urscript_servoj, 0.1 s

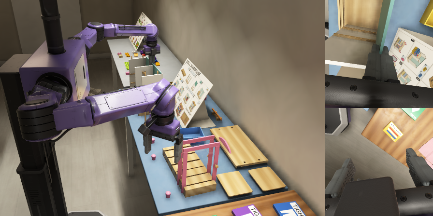R joints 155 72 30 113 -40 -105 4, 440 -369 347, 0 0 -100, 87 -50 0, 94. L joints 126 86 46 69 -54 -100 -60, 423 668 245, 0 0 -100, 95 30 0, 4. Torso joints 828. Base. Camera 398 -1175 962, 4 87 -49, 100 -5 1
servoj([2.6988, 1.2514, 0.5219, 1.9681, -0.7047, -1.8338, 0.0642]) # right
rq_move(0) # right
servoj([2.1947, 1.4990, 0.8047, 1.1989, -0.9450, -1.7427, -1.0536]) # left
rq_move(245) # left
set_torso([0.828])
set_base([0.000, 0.000, 0.0000])

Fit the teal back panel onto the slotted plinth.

servoj([2.7001, 1.2532, 0.5213, 1.9687, -0.7050, -1.8353, 0.0645]) # right
servoj([2.1798, 1.4970, 0.7932, 1.1952, -0.9477, -1.7106, -1.0726]) # left
rq_move(254) # left
set_base([0.000, 0.000, 0.0005])
